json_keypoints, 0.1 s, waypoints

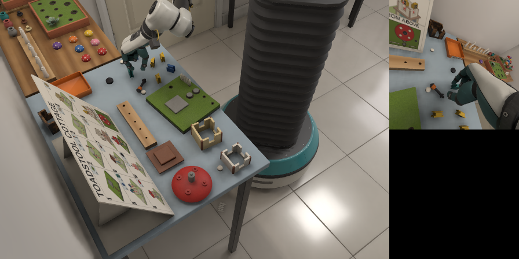R 352 -492 878, 0 0 -100, 18 -98 0, 10, tips 15 29 125, 15 64 126, 6 44 74, -10 40 66, -21 39 60. Base. Camera 1157 -118 1684, -58 -13 -80, -20 98 -2
{"arm": {"points": [352.3, -492.8, 997.6, 349.2, -477.8, 877.6, 354.5, -507.1, 877.5], "thumb": [15.0, 29.2, 124.7], "index": [15.0, 64.2, 125.5], "middle": [6.3, 43.7, 74.4], "ring": [-9.9, 40.2, 66.1], "little": [-21.5, 39.2, 59.9]}, "base": [0.0, 0.0, 0.000]}

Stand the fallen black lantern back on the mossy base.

{"arm": {"points": [352.6, -492.9, 997.9, 349.9, -477.9, 877.9, 355.3, -507.2, 877.9], "thumb": [15.2, 29.2, 124.3], "index": [14.7, 64.6, 125.7], "middle": [6.4, 43.7, 73.5], "ring": [-10.0, 40.4, 65.8], "little": [-21.1, 39.5, 59.4]}, "base": [110.5, 67.0, -0.177]}
